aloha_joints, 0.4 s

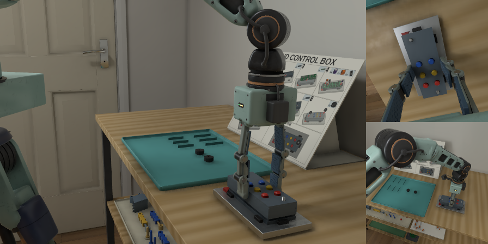R joints -9 61 -13 67 14 54 47, 656 25 56, -1 0 -100, 79 61 -1, 57. Torso joints 398. Base. Camera 708 -655 338, -28 93 -24, 96 29 0
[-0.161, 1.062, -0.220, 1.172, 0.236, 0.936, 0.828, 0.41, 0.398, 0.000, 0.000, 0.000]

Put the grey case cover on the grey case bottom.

[-0.162, 1.063, -0.219, 1.179, 0.237, 0.927, 0.828, 0.34, 0.398, 0.000, 0.000, 0.000]
